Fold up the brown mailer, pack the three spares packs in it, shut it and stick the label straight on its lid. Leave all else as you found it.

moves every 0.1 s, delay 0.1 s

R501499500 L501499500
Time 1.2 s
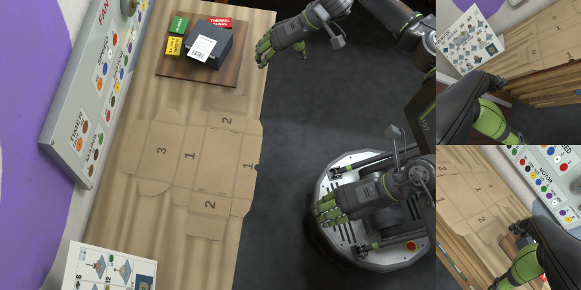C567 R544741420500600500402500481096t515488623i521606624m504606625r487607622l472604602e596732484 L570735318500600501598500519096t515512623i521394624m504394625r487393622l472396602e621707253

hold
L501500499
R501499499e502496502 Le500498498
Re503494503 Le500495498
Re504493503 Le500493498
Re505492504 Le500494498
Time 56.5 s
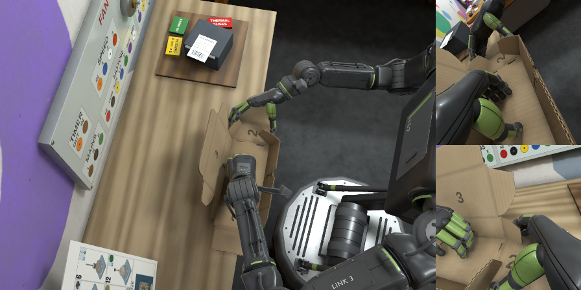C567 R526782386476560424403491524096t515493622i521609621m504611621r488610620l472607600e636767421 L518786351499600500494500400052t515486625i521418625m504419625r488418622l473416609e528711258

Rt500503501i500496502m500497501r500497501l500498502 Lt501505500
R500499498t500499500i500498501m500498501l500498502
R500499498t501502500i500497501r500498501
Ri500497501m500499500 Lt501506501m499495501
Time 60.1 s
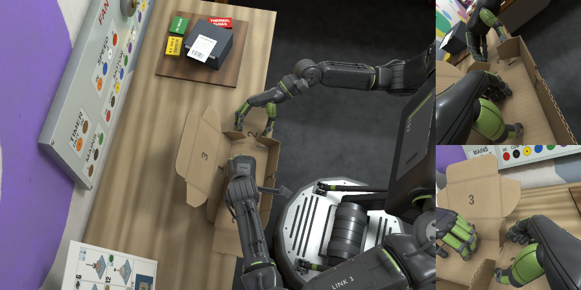C567 R527778390478565427402490520059t515511625i521585625m504585625r488588621l472590609e635764428 L518786350499600500494500400052t515487624i521421625m504420625r488418622l473416609e528711258

R508483523524483506500 Li500498500
R504493508511492503500
Lt500499500
hold
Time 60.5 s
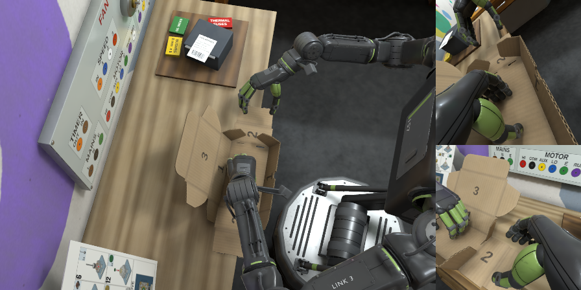C567 R530773398486582444402482497065t515507625i521587625m504587625r488588621l472590609e633758437 L518786351500600500494500400052t515487624i521421625m504420625r488418622l473416609e528711258

R500499500500500500500 L500499500
hold
hold
R501499499 L502500499
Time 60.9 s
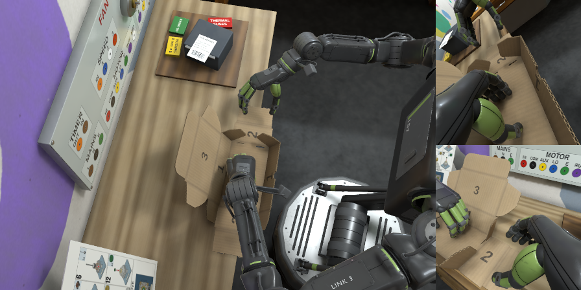C567 R530773399487582444402482497065t515507625i521587625m504587625r488588621l472590609e633758438 L518786351500600500494500400052t515487624i521420625m504419625r488418622l473416609e528711258

hold
R502499500501499501500 Lt500501500
R505495505509493504500 L502504498
R511492511517487507500 L503509497
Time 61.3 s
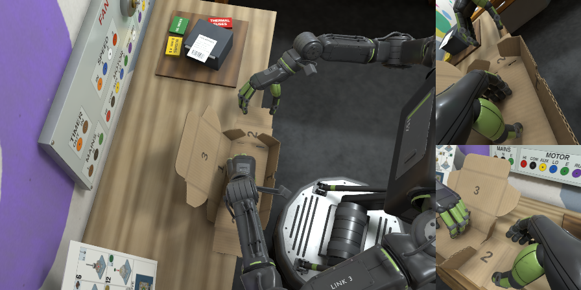C567 R530773399486583445402481495065t515507625i521587625m504587625r488588621l472590609e633757439 L518786351500600500494500400053t515487624i521419625m504419625r488418622l473416609e528711257

R525499510520484510500 L504510497
R540512505519484511500
R557525503516484512500
R567533505514485512500 L503510496
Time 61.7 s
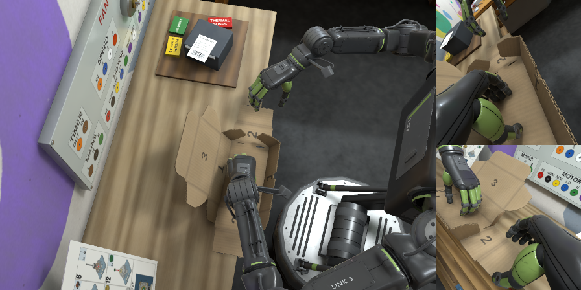C567 R543776403483593467410472467065t515507625i521587625m504587625r488588621l472590609e648749447 L518786351499600500494500400053t514487624i521419625m504419625r488418622l473416609e528711257

R567537509512487511500e565461510
R560536511509489509500
R541527509506493505500
R522516506504496503500
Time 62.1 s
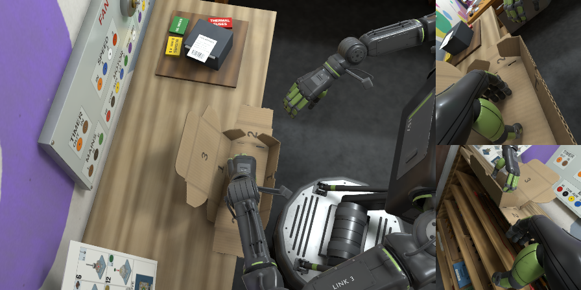C567 R570791407474594478422466447065t515507625i521587625m504587625r488588621l472590609e670733450 L518786351499600500494500400053t514487623i520419625m504419625r488418622l473416609e529711257

R509507502
hold
hold
hold
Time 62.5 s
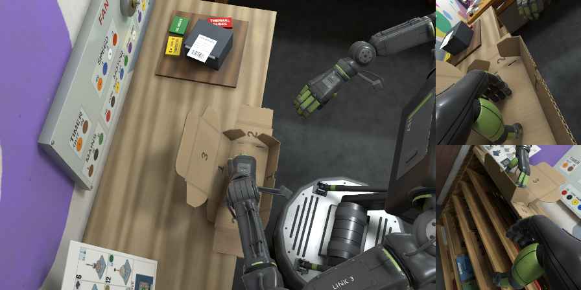C567 R573794409472594480424465445065t515507625i521587625m504587625r488588621l472590609e672732450 L518786351499600500494500400053t514487623i520419625m504419625r488418622l473416609e529711257

Rt503501500i500502500m500501500
Rt528517500i501512499m500509501r499503500
Rt551542488i503534489m500531499r498516499l498506498
Rt550563470i504542481m500551487r497538491l494515493
Rt520572456i505539475m500551477r496544482l490526483
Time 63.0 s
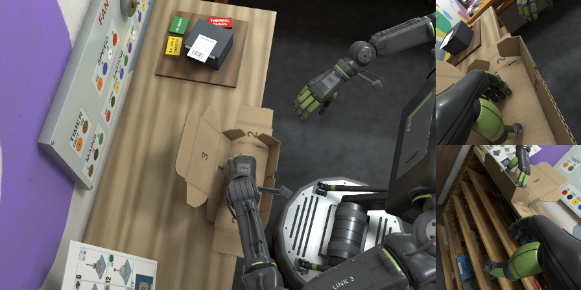C567 R573794408472594480424466445062t558534620i523612620m504610626r486600621l471594608e672732450 L518786351499600500494500400053t514487623i520419625m504419625r488418622l473416609e529711257

Rt491557462i503522483m500528484r497531483l491523482
Rt482531480i502510490m500511491l494515486
Rt487511494m500505495r499508492
Rt492505498i500501498r499506494
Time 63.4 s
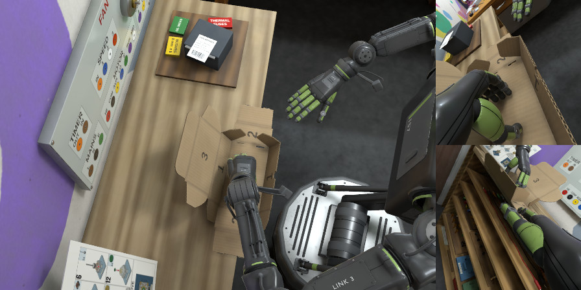C567 R573794408472594480424466445030t561601576i527643598m504650606r483639603l462617592e672732450 L518786351499600500494500400053t514487623i520419625m504419625r488418622l473416609e529711257

R498506499l499504496
R495518498
R492527496l500502498
R488529495500499500500t501499500
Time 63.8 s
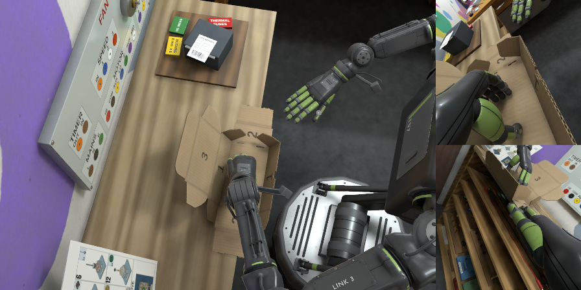C567 R572799408472594480424466444029t556604574i527643597m504653602r482645598l460621588e670738447 L518786351499600500494500400053t514487623i520419625m504419625r488418622l473416609e529711257

R485524494l500500499
R481515493t500499500
R479506493t499500500l500499500
R478501495l499503496
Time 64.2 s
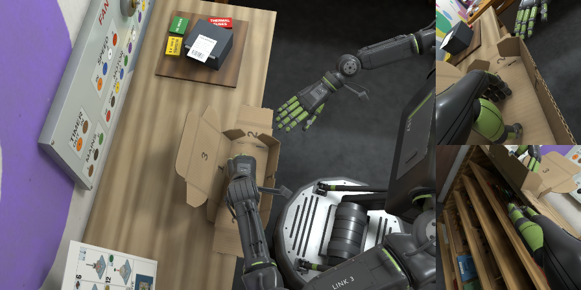C567 R565808405472594479425465444030t556603574i527643597m504653602r482645598l461619590e663747443 L518786351499600500494500400053t514487623i520419625m504419625r488418622l473416609e529711257

R482496497t499501500
R489488498
R494480500500498500500t500501500
R494473503500494500500
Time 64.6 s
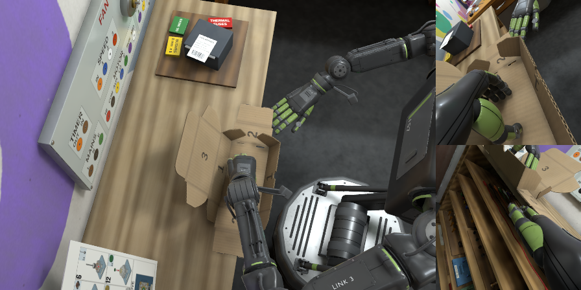C567 R559805404473594479425466443029t555604574i527643597m504653602r482645598l461620589e659748444 L518786351499600500494500400053t514487623i520419625m504419625r488418622l473416609e529711257

R492468505501488499500
R488465506502483498500t498501500m500501498
R485466505502481497500t496501500m500502497
R480469502502481497500t497501500
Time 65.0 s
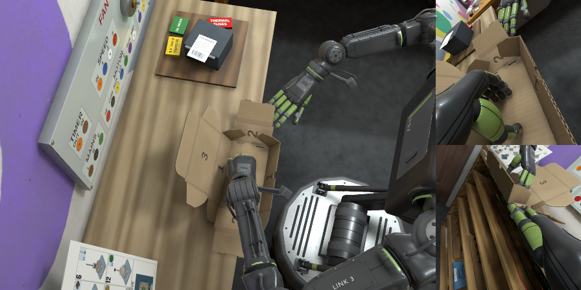C567 R555792407479595477437469429027t555604574i527643597m504650605r482645598l461620589e649743452 L518786351499600500494500400053t514487623i520419625m504419625r488418622l473416609e529711257

R475472498503481498500t502499500m500503497
R472474495504481498500t503499500
R471475492504481498500m500503497
R471477489504482498500m500504496
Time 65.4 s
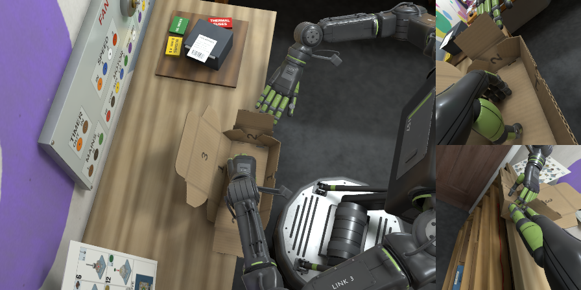C567 R545781406489597477459475412028t555604574i527643597m504652604r482645598l461620589e627744453 L518786351499600500494500400053t514487623i520419625m504419625r488418622l473416609e529711257

R474480484502485499500m500504496
R479485480498490500500m500503496
R485492476496495501500m500502497
R490502474497498501500m500501499
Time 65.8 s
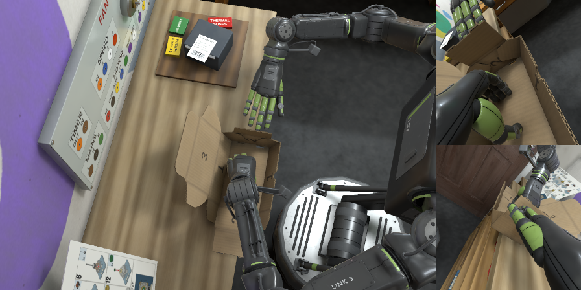C567 R535773399495597476477476406030t556604574i527643597m504655601r482645598l461620589e611744448 L518786351500600500494500400053t514487623i521419625m504419625r488418622l473416609e529711257

R494512475m500501498
R496519478m500502496
R498513488m500502496
R501495504m500500499
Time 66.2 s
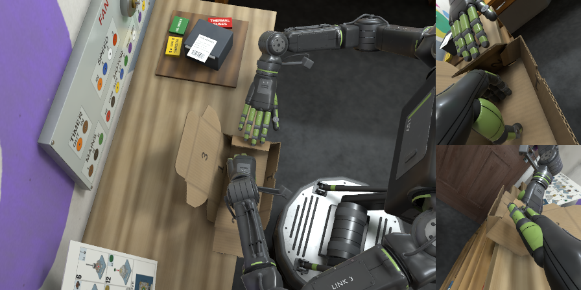C567 R532779390494596474478473406030t556604574i527643597m505656599r482645598l461620588e608748444 L518786351499600500494500400053t514487623i521419625m504419625r488418622l473416609e529711257

R505480519502500500500m499498502
R507473530503501500500m499497504
R508469533506502499500m500497504
R509466531510503497500m500498503
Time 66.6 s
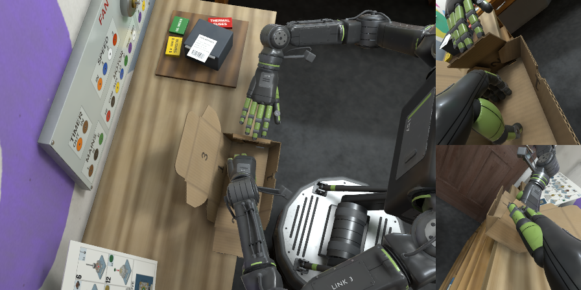C567 R534771399494597477477476406029t556604574i527643597m504654601r482645598l460620588e611742450 L518786351500600500494500400053t514487623i521419625m504419625r488418622l473416609e529711257

R508462516513504496500m500500501
R504458493515504495500m500501500
R501464482513503496500
R500481487507502498500
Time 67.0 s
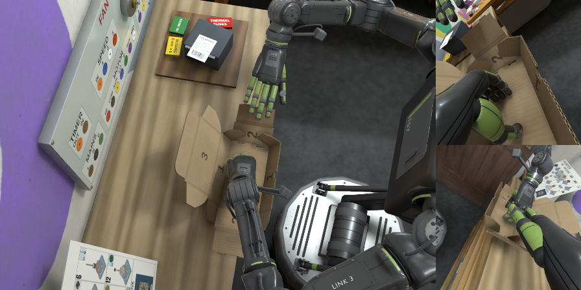C567 R537754403499600496471496404029t556604574i527643597m504654602r482645598l460621588e604733454 L518786351499600500494500400053t514487623i521419625m504419625r488418622l473416609e529711257

hold
Rl500502497
hold
hold
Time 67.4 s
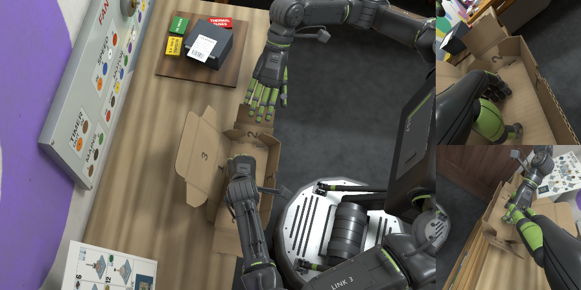C567 R537752402500600500470500405029t556604574i527643597m504654602r482645598l461621588e603733454 L518786351499600500494500400053t514487623i521419625m504419625r488418622l473416609e529711257

R500499499
hold
R501499499
R501499499
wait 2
Rt502499501i500499502
Rt517485509i498492509m500494505r501499501
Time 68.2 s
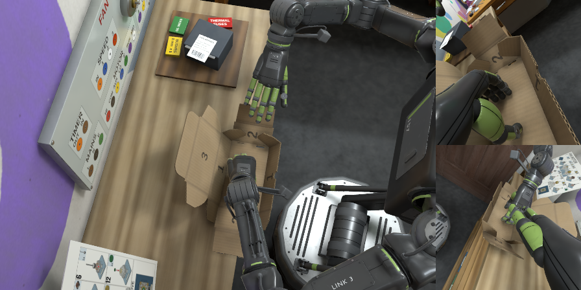C567 R537752401500600500470500405030t556604575i527643597m504654602r482645598l461620588e603733454 L518786351500600500494500400053t514487623i521419625m504419625r488418622l473416609e529711257

Rt522457527i497483516m500484513r502491509l501501499
Rt503429542i495469522m500473517r504478517l504494506
Rt462413541i496476516m500469514r504474517l508488511
Rt441427521i498486508m500471509r503474513l509487511
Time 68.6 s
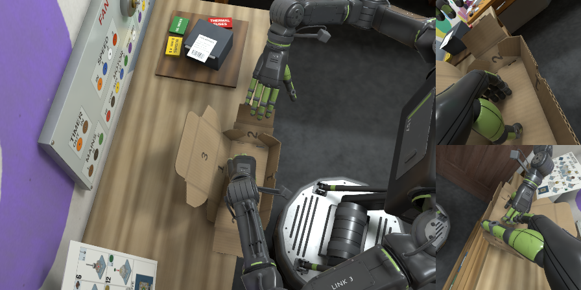C567 R537752401500600500470500405072t563533619i522615620m504625621r486624614l466613596e603733454 L518786351500600500494500400053t514487623i521419625m504419625r488418622l473416609e529711257

Rt454456505i499492504m500482505
Rt482482497i500494502r501491504l503496503
Rt494492498i500496502m500497501
Rt495497499
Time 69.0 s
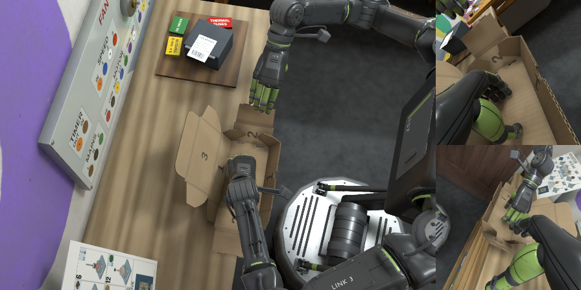C567 R537752401500600500470500405096t520491624i521606624m504607626r488608621l471605602e603733454 L518786351500600500494500400053t514487623i521419625m504419625r488418622l473416609e529711257

hold
Rt498500500
hold
Le503509499
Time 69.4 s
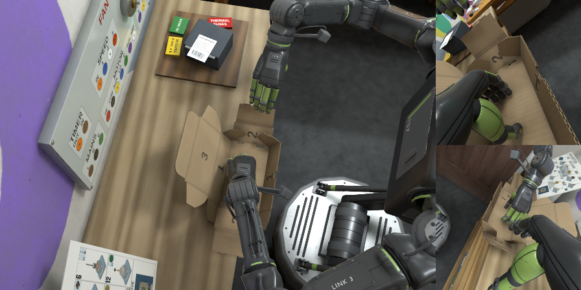C567 R537752401500600500470500405096t515488623i521606624m504606626r488607622l472605602e603733454 L518786351500600500494500400053t514487623i521419625m504419625r488418622l473416609e529711257

L503510497500500500500e508519496
L503509497e512528495
L502509497e514531495
Le515531497
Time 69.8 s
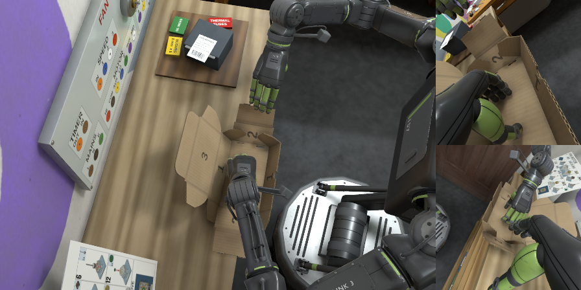C567 R537752401500600500470500405096t515488623i521606624m504606626r488607622l472605602e603733454 L518786350500600500494500400053t514487623i521419625m504419625r488418622l473416609e532720255

L502509498e516531498
Le517531500
Le518531501
L501508498500500501500e519531503
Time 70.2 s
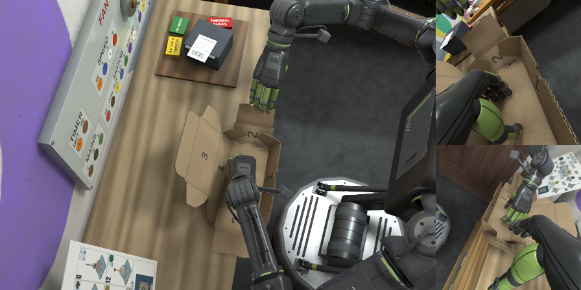C567 R537752401500600500470500405096t515488623i521606624m504606626r488607622l472605602e603733454 L519787350500600500495500400053t514487623i521420625m504419625r488418622l473416609e538731255

Le520531505
Le520530507
L500508498e521530509
L500507498e523530512
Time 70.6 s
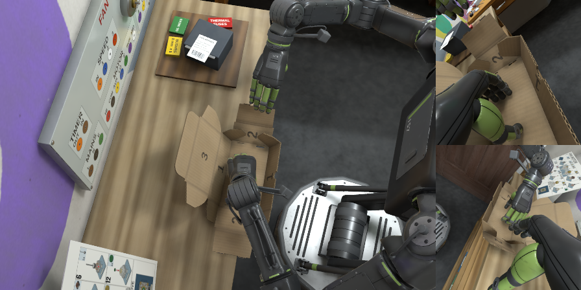C567 R537752401500600500470500405096t515488623i521606624m504606626r488607622l472605602e603733454 L519787350500600500494500400053t515488624i521420625m504419625r488418622l473416609e546743258

L500507498e524530514
Le524529516
L500507498500500501500e524527519
L499506498e525525521
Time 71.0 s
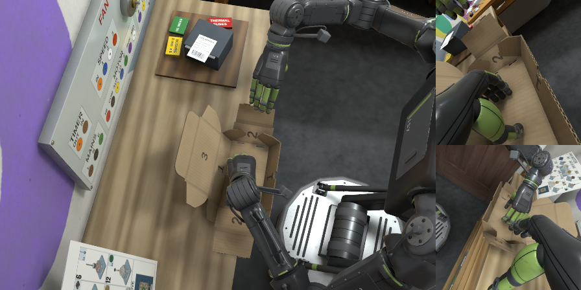C567 R537752401500600500470500405096t515488623i521606624m504606626r488607622l472605602e603733454 L519787350500600500494500400053t516488624i521420625m504419625r488418622l473416609e555754265

Le519517515
hold
L500507498
hold
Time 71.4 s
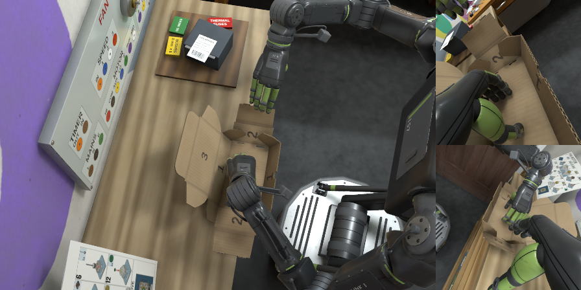C567 R537752401500600500470500405096t515488623i521606624m504606626r488607622l472605602e603733454 L519787350500600500494500400054t516488624i521419625m504419625r488418622l473416609e559758270

hold
L500498498
R500499498t500505501i500492501m500494499r500494500l500496502 L500489497t499501501i500498501m500498501r500499500l500499500
R497499491t500511501i500484501m500488499r500488500l500491505 L500477495t499502500i500498500r500498500l500498500
R494499481500500501500t500513501i500486501m500488500r500489500 L502468490t500502500i500498500m500498500
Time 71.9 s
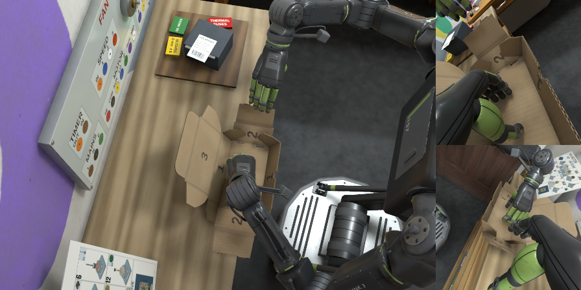C567 R536752400500600500470500405089t515494624i521596625m504600625r488600622l472600605e602733453 L519783349500600500494500400056t515489624i521418626m504417626r488417622l473414609e557757269

R489499468501500502500t500513500i500488500m500487501r500489500l500494503 L502464477
R484500458t500512500i500488500m500487501r500489500l501490503 L501465465
R481501452501501502500t500512500m500488500r500489500l501489502 L498476462500498498500
R481502451t500505500m500495500r500495500l500492501 L496489464500494496500e507494478
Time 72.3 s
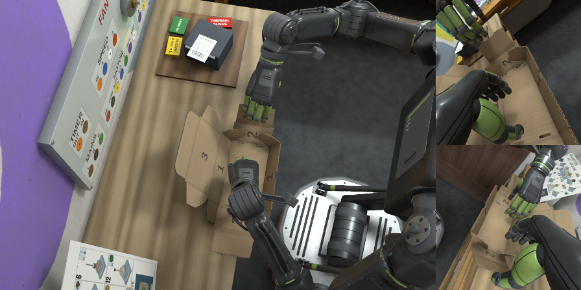C567 R530753384498600501469500405057t515510624i521581625m504583626r488585622l473587609e592735445 L518769337500600500495500400058t515490624i521417625m504416625r488416622l473414609e556752260

R485501458500501503500t500504500m500496500r500495500l500495500 L493497465502486491500e514499479
R490503467500500503500t500501500i500498500m500499500 L492500466505477485500
R494508475501500503500t500506500i500496500m500497500l500498500 L492502465508468481500
R497515481501500504500t500502500i500499500m500499500 L492502464512462478500
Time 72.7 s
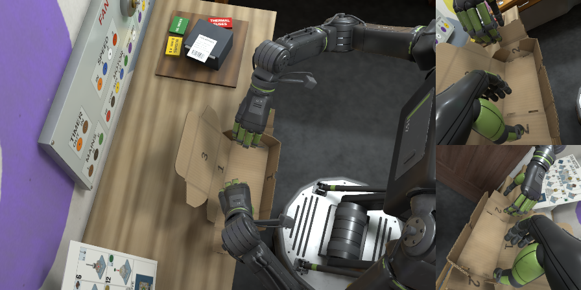C567 R524755369495600502469501405050t515514624i521578625m504580626r488580622l473582609e583736436 L515769322518598511528505404058t515490624i521417625m504416625r488416622l473414609e564752250

R500523486501500504500i500502500 L493503464517457478500e549512485
R501528489501500503500t500498500i500502500 L494503465521454480500e559518495
R501528493500500502500 L496503468524454484500e566521506
R500526496 L498504471525455487500e567521517
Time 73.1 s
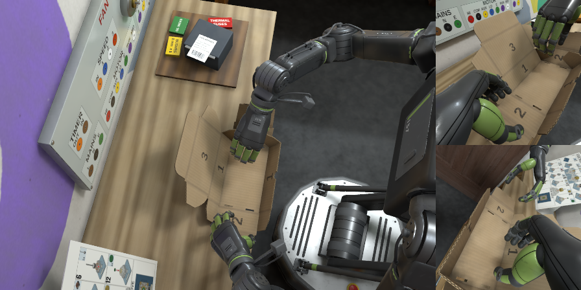C567 R523766363491600504469501405049t515514624i521579625m504579626r488580622l473582609e586742432 L513770308524580555583512446058t515490624i521416625m504416625r488416622l473414609e588759246

R500524499 L500503477522461492500e560518526
R501524499500500501500 L500502482518468495500e549513531
R501522500 L500502489512479498500
R501521500 L501501495507488500500
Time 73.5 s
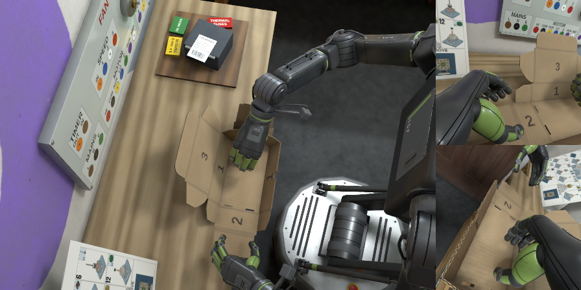C567 R523776363490599503469500405050t515514624i521579625m504579626r488580622l473582609e589745431 L512771300498561579599511494058t515490624i521416625m504416625r488416622l473414609e609764257

R500520500 L501500499503495500500
R501519500
R501518501
R501517501
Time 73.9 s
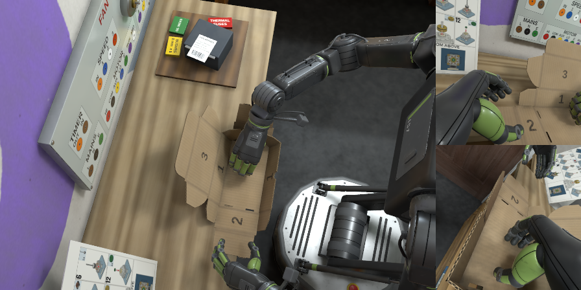C567 R523785363490599503469500405050t515514624i521579625m504579626r488580622l473582609e591748430 L511771300494559581599511499058t515490624i521416625m504416625r488416622l473414609e611765259

R501512501
R502514502
R501515503t500501500i500503501
hold
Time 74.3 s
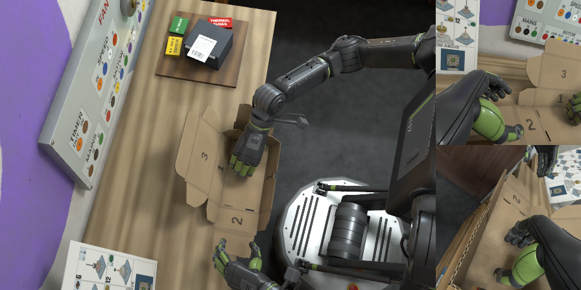C567 R523785362489599502469499405050t515513624i521576625m504579626r488580622l473582609e591749429 L512771300494559581599512499058t515490624i521416625m504416625r488416622l473414609e611765259

Rt500502500i501505501
Rt501503501
Ri501506501
Ri501506501 L498500500
Rt500503500i501506501 Lt500502501i500497500m500499500
Ri500507501 Lt500513500i500485497m500492499r500496500l500499500
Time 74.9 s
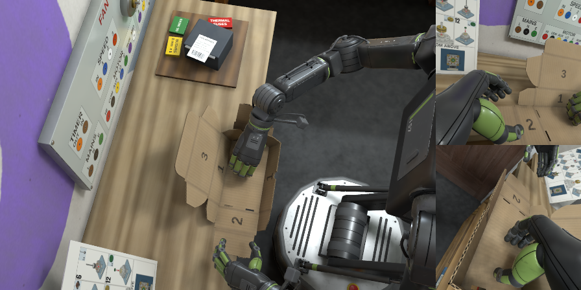C567 R523785362489599503468499405049t515514625i521577625m504579626r488580622l473582609e591748429 L512771300494559581599512498059t515490624i521416625m504416625r488416622l473414609e611765259

Lt500529495i500472492m500477495r500484497l499492498
Ri500508501 Lt500538486i500464486m500467491r500469492l498481492
Lt500531484i500470485m500464485r500467489l498474485
Ri501508501 Lt499517488r500472487l499474481
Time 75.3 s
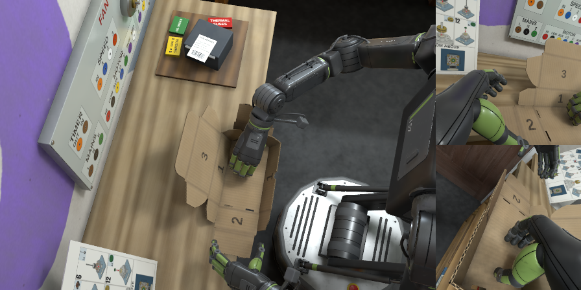C567 R523785362489599502469499405049t515514624i521578625m504579626r488580622l473582609e591749430 L512771300494559581599512498096t515525617i521382615m504387619r487391617l471399604e611765259

Rt501503500 Lt500506494i500493495m500488492
Ri501509501 Lt500503496r500492494l499491491
Lt500501498m500499499l499495494
L499506504500498499500
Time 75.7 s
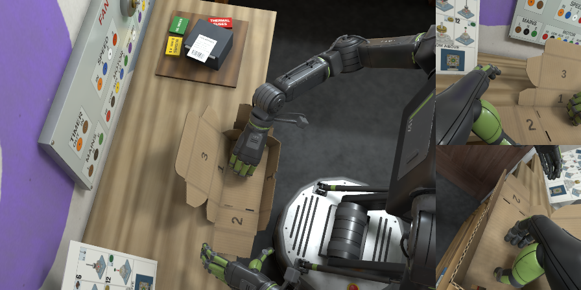C567 R523785362489599502469498405049t515514624i521578625m504579626r488580622l473582609e592749430 L512771300494559581599512498096t515536607i521370607m504369608r487370605l470377586e611765259

L501518509500495499500
Ri501510500 L502526515499493498500e516503516
L503529520499493498500e516500508
L504524524500495498500e512497499
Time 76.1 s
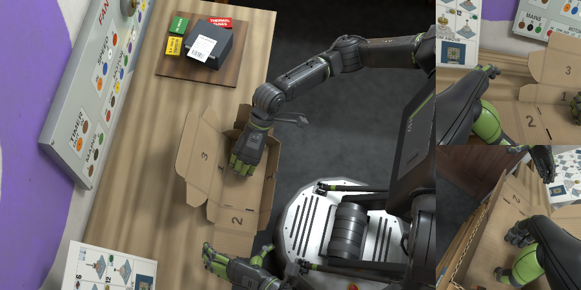C567 R523785362489599502469498405049t515515624i521579625m504579626r488580622l473582609e591749430 L513779304490560580599510506096t515536606i521370607m504369608r487369605l469375583e617766264

Rt500502500 L504515527500497499500e507496494
Ri500509501 L502506525e501498496
R501515501 L499502520
Rt500502500i500510501 L492500514
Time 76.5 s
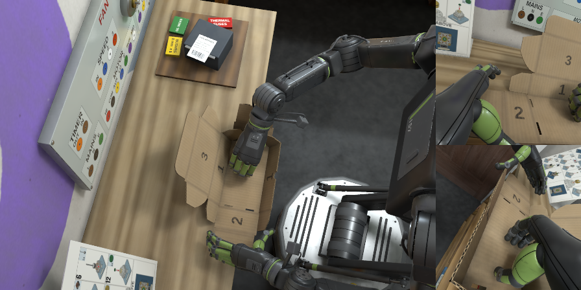C567 R523785362489599502469499405049t515515624i521579625m504579626r488580622l473582609e591749430 L515785315487560579599509509096t514536606i521370607m504369608r487369605l469375583e618765263

L483500511500501500500t501500500
L478500508500502499500
Rt500501501 L478500507500502499500t501500500
L484500507500504500500t501500500
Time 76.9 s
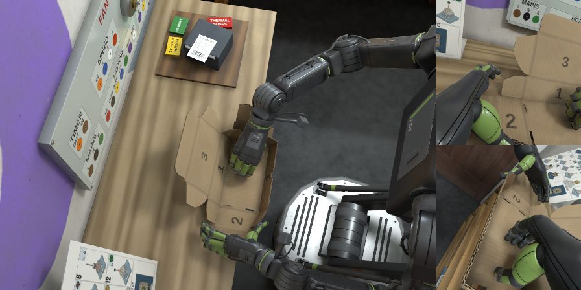C567 R523785362489599502469498405049t515515624i521579625m504579626r488580622l473582609e592749430 L509785319489560579599508507096t515536606i521370607m504369608r487369605l469375583e609768265

L491501507499509500500
Rt501501500 L496501509499513499500
Rt501500500i501511500 L499501511500517499500
L500501510500515499500i500513510m500512510r500513510l503510511
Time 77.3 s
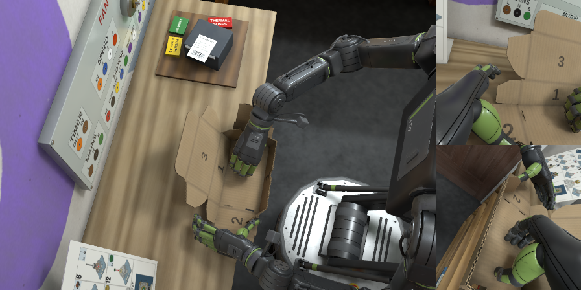C567 R523785362489599502469499405049t515515624i521578625m504579626r488580622l473582609e591749430 L506785323501560580599508492096t515537606i521370607m504369608r487369605l469375583e599766259

L500500505500508499500
L502500501t500499501i500507505m500506505r500506504l501505505
Ri501512501 L504498497500500500500t500496503i500495496m500495495r500499499
L506498495t500495504i500495495m500494494
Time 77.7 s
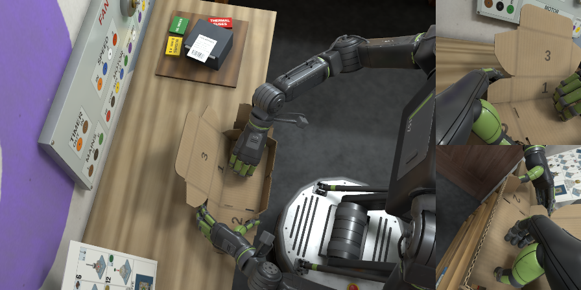C567 R523785362489599502469499405049t515515624i521579625m504579626r488580622l473582609e591749430 L508784325510560579598508481096t515536606i521381615m504379616r487380613l472383592e597765257

L507498494500498500500t500494504i500499499m500499498r500500501l500500501
L508498494t500494504i500503501m500502501r500502502l501502502
L509499494500498501500t500496503i499504503
L507498495i499505503l500501501
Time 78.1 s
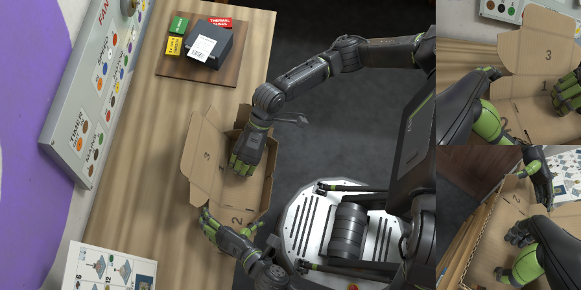C567 R523785362489599502469498405049t515515624i521578625m504579626r488580622l473582609e592749430 L511783322509560579598508483096t515529611i521377612m504376613r487379613l472384593e602764255

Ri500513501 L506499496500499500500t500496503i500503502m500501501e510500501
Rt500500501 L503499497t500496503
Ri500513500 L501500498t500495503i500503501m500502501r500501501l500501501
Lt500495503i499504502m500502501
